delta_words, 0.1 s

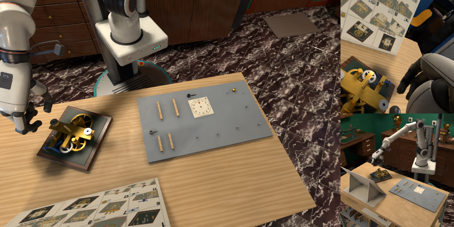R -385 554 282, 1 100 -1, -24 -1 -97, 16, tips 24 40 155, 24 92 156, 9 62 106, -14 57 94, -31 56 85. Base. Camera 661, 4 87 49, 100 -5 0

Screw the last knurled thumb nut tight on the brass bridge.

R right 0 open 15t501489514i499519517m499499520r500500500l500500500
